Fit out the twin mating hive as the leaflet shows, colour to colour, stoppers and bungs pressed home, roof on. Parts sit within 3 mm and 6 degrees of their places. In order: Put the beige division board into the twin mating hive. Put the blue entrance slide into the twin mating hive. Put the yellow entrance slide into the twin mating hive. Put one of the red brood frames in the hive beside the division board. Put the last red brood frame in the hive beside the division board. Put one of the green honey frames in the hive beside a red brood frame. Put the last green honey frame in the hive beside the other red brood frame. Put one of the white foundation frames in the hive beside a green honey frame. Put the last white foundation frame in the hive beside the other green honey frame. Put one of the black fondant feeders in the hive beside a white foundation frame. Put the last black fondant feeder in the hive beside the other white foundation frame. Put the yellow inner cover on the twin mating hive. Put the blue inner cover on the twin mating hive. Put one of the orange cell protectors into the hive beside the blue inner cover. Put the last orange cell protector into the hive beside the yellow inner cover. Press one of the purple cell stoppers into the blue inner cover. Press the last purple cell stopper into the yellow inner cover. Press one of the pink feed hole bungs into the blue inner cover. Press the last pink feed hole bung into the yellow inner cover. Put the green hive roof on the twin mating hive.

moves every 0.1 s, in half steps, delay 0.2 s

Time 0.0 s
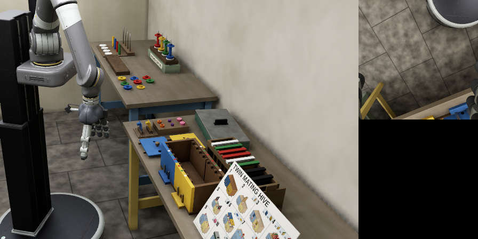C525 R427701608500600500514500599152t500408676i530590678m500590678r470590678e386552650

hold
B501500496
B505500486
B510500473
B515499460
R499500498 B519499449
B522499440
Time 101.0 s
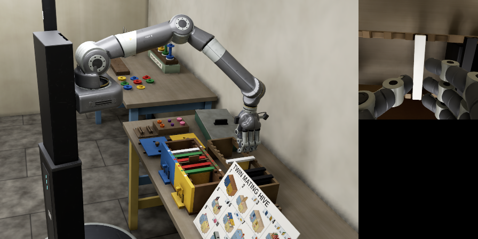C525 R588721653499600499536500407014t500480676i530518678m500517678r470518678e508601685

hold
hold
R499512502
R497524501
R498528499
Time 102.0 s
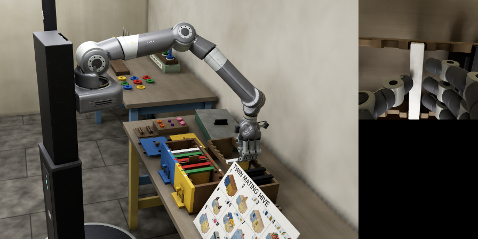C525 R588731653500600500536500407014t500480676i530518678m500517678r470518678e510609682

Ri500495500m500495500
Rt500504500i500495500m500495500r500494500
Rt500504500i500495500m500495500r500494500
Rt500504500i500495500m500495500r500494500
Rt500504501i500495500m500495500
Rt500504501i500496500m500496500
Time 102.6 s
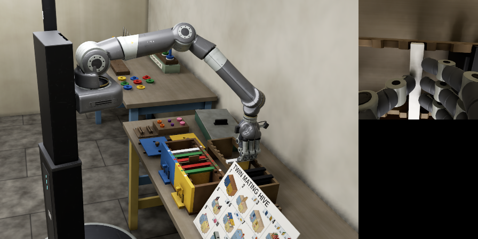C525 R588731653500600500536500407003t500485676i530512678m500511678r470510678e510609682

Rt500505500
Rt500508496i500495498m500494498r500494498
R500502500t500516491i500491495m500490495r500490495
Rt500523487i500487494m500486494r500486494
R500498500i500487494m500487494
R500482500r500486494
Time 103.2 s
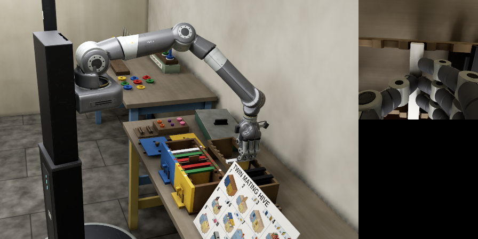C525 R588731653500600500536500407000t500487676i530508678m500508679r470507678e510609682

R500460500
R500432500
R499414502
R500402500
R499400497e478446505
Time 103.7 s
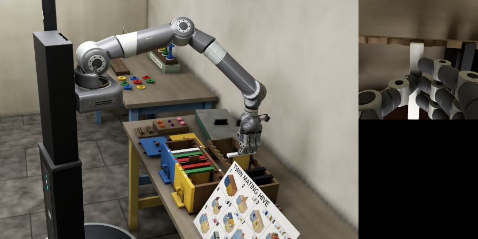C525 R588720653500600500536500407000t500487676i530508678m500508679r470507679e509603683

R487404489e476444504
R473414478e472438498
R450444456e472442493
R431476440
R423496434
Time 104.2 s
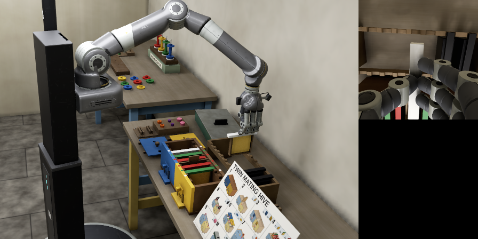C525 R584695649501600500536499407000t500487676i530508678m500508679r470507679e502586684

R423500434
R422500433
R422500433
R422500431
R423500434e488472474
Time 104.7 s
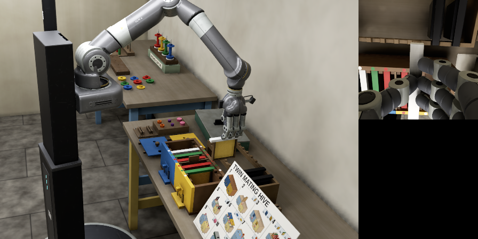C525 R563693631501600500536500407000t500487676i530508678m500508679r470507679e495572679

R430504439
R439510448
R462520468
R486526487
R499518497
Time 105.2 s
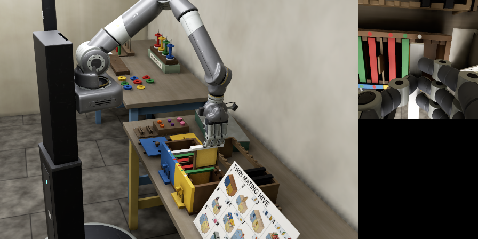C525 R544695614501600500536500407000t500487676i530508678m500508679r470507679e491564671

R500506500
hold
hold
R502520501
R502542501
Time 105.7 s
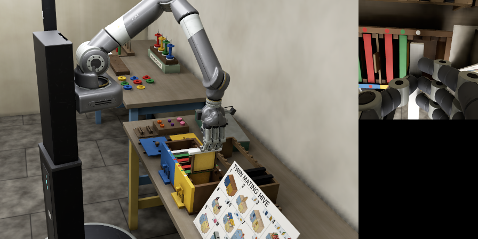C525 R543698613500600500536500407000t500487676i530508678m500508679r470507679e493565670

R501564498
R501580498
R498584499
R498576499
R500558500
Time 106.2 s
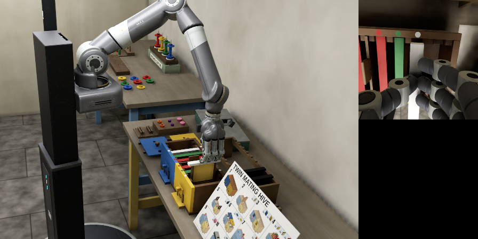C525 R543717613499600500536500407000t500487676i530508678m500508679r470507679e502576667

R500540500
R499530502
R498524499
R500512500
hold
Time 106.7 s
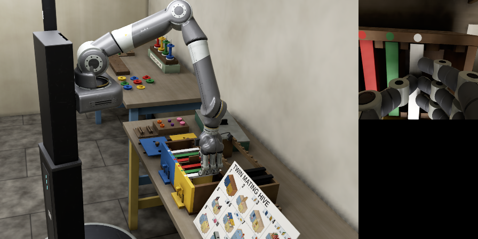C525 R543728613500600500536500407000t500487676i530508678m500508679r470507679e506582664

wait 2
Rt500521489i500489495m500489494r500488494
Rt500510494i500497497m500497497r500497497
Rt500498498i500506499m500507499r500507499
Rt500493500i500509500m500510500r500510500
Rt500491501i500510501r500510501
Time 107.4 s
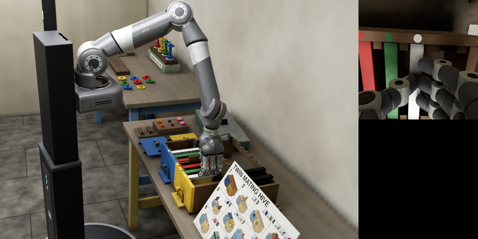C525 R543729613500600500536500407000t500488675i530509677m500509678r470509678e506583664

Ri500506501r500506501
Rt500497501i500502500r500502500
hold
R500490500
R500470500e489484513
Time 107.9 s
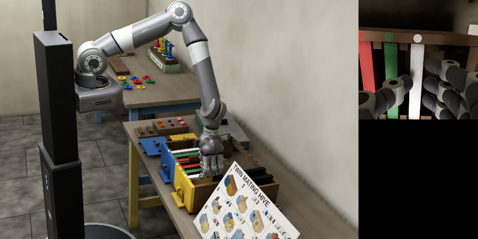C525 R543729613500600500536500407014t500480676i530518678m500518678r470518678e506583664

R515450505
R539438515
R567448522
R591474529
R600498531
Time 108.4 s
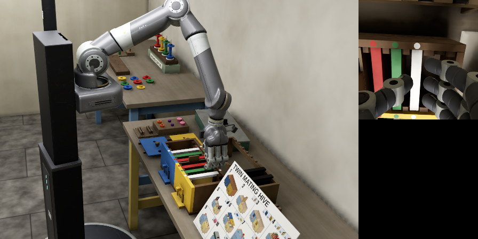C525 R549717615501600500536500407014t500480676i530517678m500518678r470518678e503579668

R604504533
R604502533
R602502532
R597512530
R585528526
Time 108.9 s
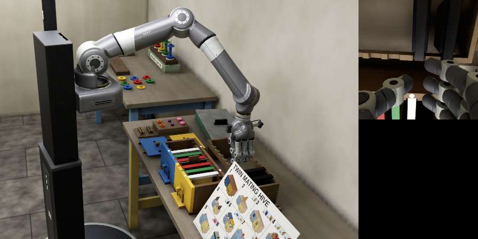C525 R577716624499600500536500407014t500480676i530517678m500518678r470518678e509591671

R560540518
R529540510e512548493
R508528502
R500512500
hold
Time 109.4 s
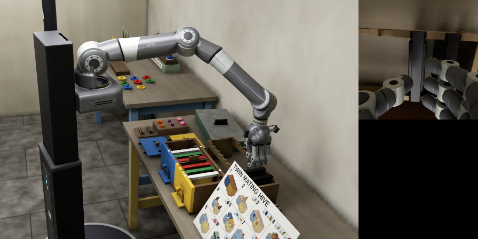C525 R594724630499600500536500407014t500480676i530517678m500518678r470518678e515609667

hold
hold
R500512500
R501526498
R501528498
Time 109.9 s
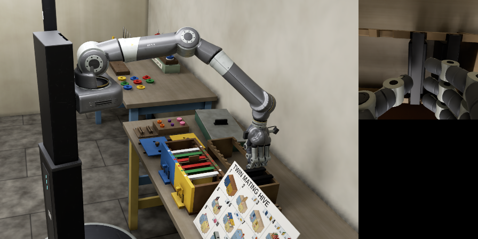C525 R594725630500600500536500407014t500480676i530517678m500518678r470518678e515610668

R500522500
R498512499
hold
hold
Rt500505500i500496500m500495500r500495500
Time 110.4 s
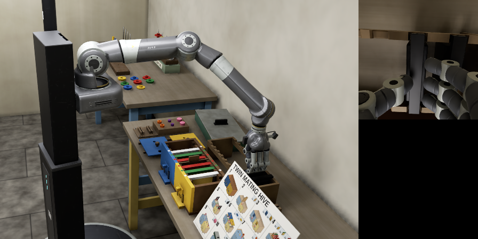C525 R594731629500600500536500407014t500480676i530517678m500518678r470518678e516614667

R499500502t500506500i500495500
Rt500506500m500495500r500494500
R500500500t500506500i500495500m500494500r500494500
Rt500506500i500495500m500495500r500494500
Ri500495500m500494500r500495500
Rt500503499i500499500m500498499r500498499
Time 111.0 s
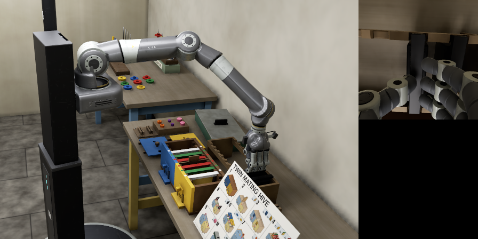C525 R594731630500600500536500407002t500486676i530512678m500512678r470512678e516614667

Rt500510495i500496498m500494497r500494497
R500502500t500519490i500492496m500490495r500490495
Rt500524487i500488494m500487494r500487494
hold
R500498500
R500482500
R500458500
R500428500
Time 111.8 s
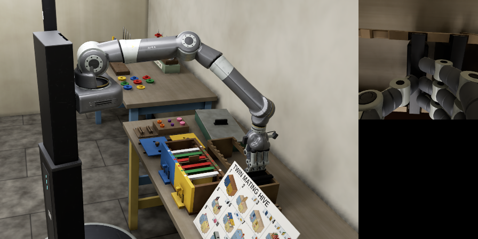C525 R594731629500600500536500407000t500489676i530509678m500509678r470509678e516614667

R500406500
R500396500
R496394503
R481402511e474438521
R461416521e465432534
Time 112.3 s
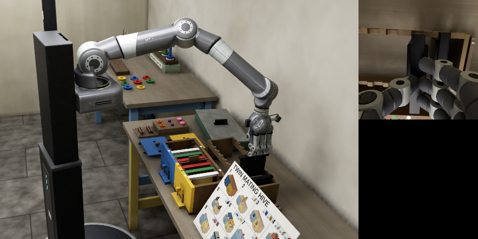C525 R594708629501600500536500407000t500489676i530509678m500509678r470509678e513601668

R436448535e455430547
R417478546e449434555
R407496553
R406498552
R406498552
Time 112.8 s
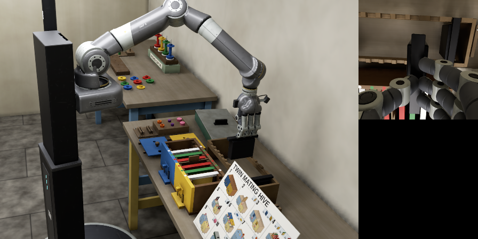C525 R578693638501600500536500407000t500489676i530509678m500509678r470509678e501582679

R407498550
R408500551
R407500553
R406498552e435462533
R407498550
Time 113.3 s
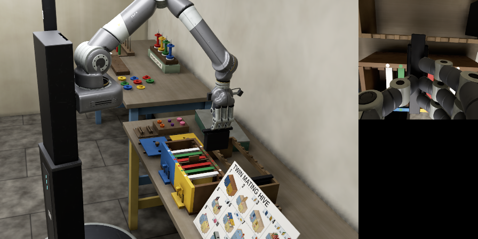C525 R552693652501600500536499407000t500489676i530509678m500509678r470509678e484566690

R408500551
R411500550
R415504547
R424510541
R455520525
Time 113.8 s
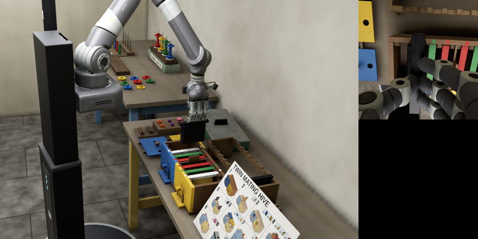C525 R527694666501600500536499407000t500489676i530509678m500509678r470509678e465555697

R482526509
R497518501
R500504500
hold
hold
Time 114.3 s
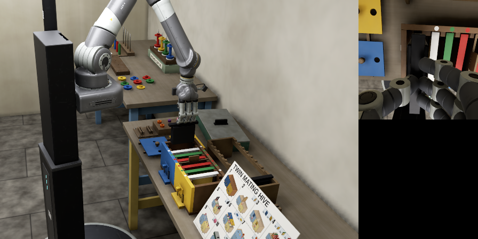C525 R518699671500600500536500407000t500489676i530509678m500509678r470509678e460554699

R502518501
R502540501
R500564500
R499580502e556548512
R500584500e557552510
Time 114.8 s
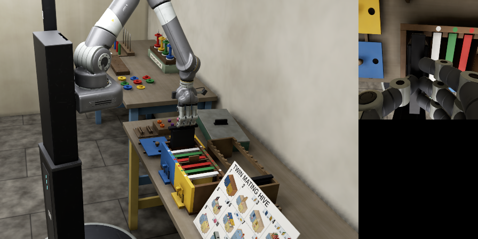C525 R518705671500600500536500407000t500489676i530509678m500509678r470509678e463556700

R498576499e554548504
R498556499
R500538500
R500528500
R498522499
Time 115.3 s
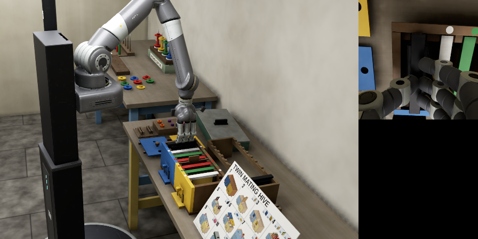C525 R518726671500600500536500407000t500489676i530509678m500509678r470509678e479571702

R498512499
R500502500
hold
hold
R500500500
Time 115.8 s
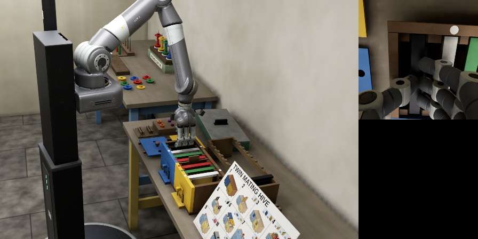C525 R518729671500600500536500407000t500489676i530509678m500509678r470509678e482573702

Rt500516491i500493496m500492496r500492496
Rt500503497i500502499m500501499r500501499
Rt500493499i500507500m500508499r500508499
Rt500491500i500508501m500508500r500509500
Rt500491501i500507501
Rr500503501
Ri500501500
R500498500
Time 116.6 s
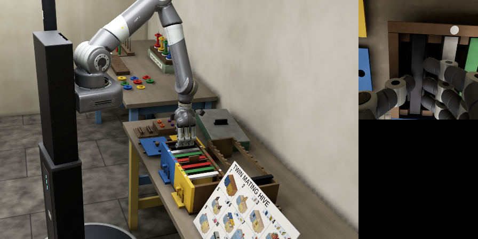C525 R518729671500600500536500407011t500482675i530517678m500516678r470517678e482573702

R500480500
R504460497
R520442486
R541438471
R567460455
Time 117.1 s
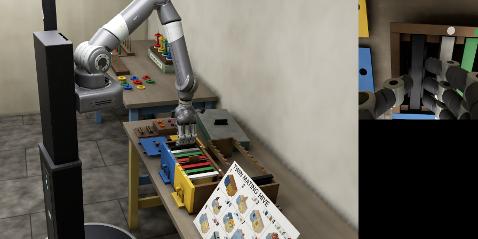C525 R519723670500600500536500407014t500480676i530518678m500517678r470518678e478568701

R584486443
R590500439
R588502438
R586500438
R588500438e552544467
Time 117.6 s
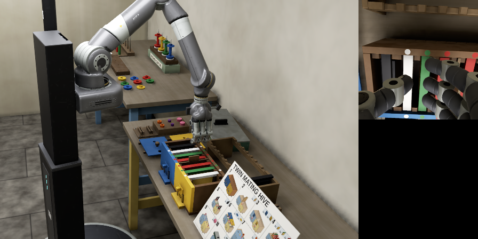C525 R537716658500600500536500407014t500480676i530518678m500517678r470518678e485571695

R589502441e550546466
R587502440e549546459
R587500440e547546454
R587500440e544548450
R587500440e544552446
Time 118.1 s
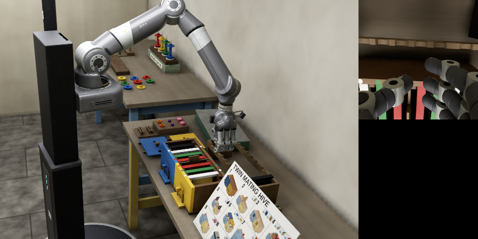C525 R561716642499600500536500407014t500480676i530518678m500517678r470518678e500583685

R587502440e542556442
R587502440e539558434
R584504441e536566431
R576518448
R562534459
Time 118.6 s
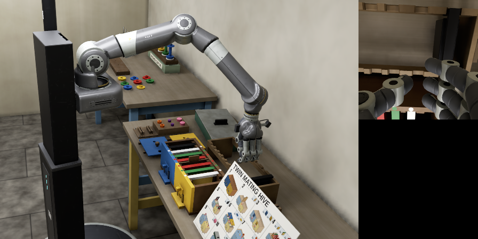C525 R586716625499600500536500407014t500480676i530518678m500517678r470518678e512599669

R536540476
R513536491
R502520501
R501504503
hold
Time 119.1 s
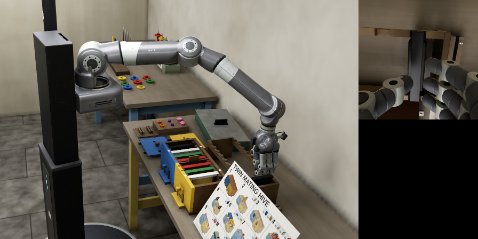C525 R599725615499600500536500407014t500480676i530518678m500517678r470518678e518617655

hold
R500514500
R500526500
R501528498
R501522498
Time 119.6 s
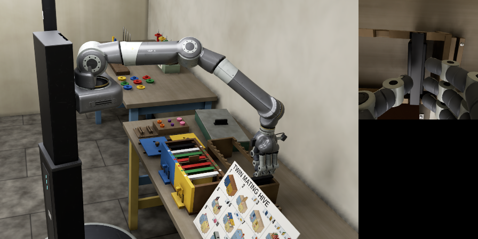C525 R599726616500600500536500407014t500480676i530518678m500517678r470518678e518617655

R498512499
hold
hold
Rt500504500i500495500m500496500r500495500
Rt500505500r500494500
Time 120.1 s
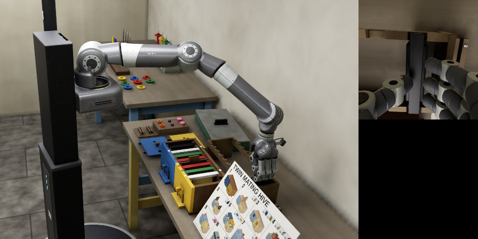C525 R599731615500600500536500407014t500480676i530518678m500517678r470518678e518621654

R500500500i500495500m500495500r500494500
Rt500505500i500494500m500495500r500494500
Rt500505500i500495500m500495500r500494500
Rt500505500i500494500m500495500
Rt500505500m500496500
